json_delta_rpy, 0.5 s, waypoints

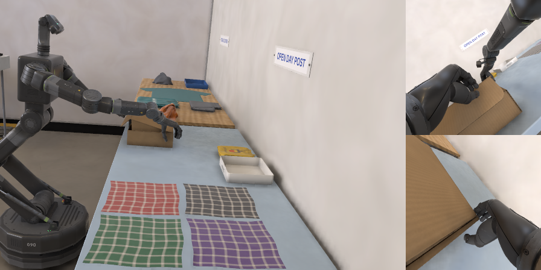R 746 -182 62, 18 10 -98, 84 49 21, 50, tips 15 15 125, 21 79 125, 4 79 125, -13 80 122, -28 82 109. L 472 -91 155, 71 -27 -65, -60 23 -76, 4, tips 15 -37 125, 21 -56 126, 4 -56 125, -13 -57 122, -28 -59 109. Base. Camera 666 -2190 674, 12 95 -28, 99 -10 10

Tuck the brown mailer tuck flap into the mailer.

{"right": {"position": {"x": -0.2, "y": 0.0, "z": 0.0}, "thumb": {"thumb_x": 0.1, "thumb_y": 0.0, "thumb_z": -0.1}, "index": {"index_x": 0.0, "index_y": 0.1, "index_z": 0.0}, "middle": {"middle_x": 0.1, "middle_y": -0.2, "middle_z": 0.0}, "ring": {"ring_x": 0.1, "ring_y": -0.5, "ring_z": -0.1}, "little": {"little_x": 0.7, "little_y": 0.0, "little_z": -0.1}}, "left": {"position": {"x": 3.7, "y": -19.4, "z": 4.3}, "rotation": {"roll": 0.0, "pitch": -0.2, "yaw": -0.3}, "thumb": {"thumb_x": -0.1, "thumb_y": -0.1, "thumb_z": 0.0}, "index": {"index_x": -0.1, "index_y": 0.4, "index_z": -0.3}, "middle": {"middle_x": 0.0, "middle_y": -0.7, "middle_z": 0.6}, "ring": {"ring_x": 0.0, "ring_y": -0.5, "ring_z": 0.1}, "little": {"little_x": 0.1, "little_y": -0.8, "little_z": 0.0}}, "base": {"forward": -0.1, "left": -0.5, "turn_left": 0.0}}
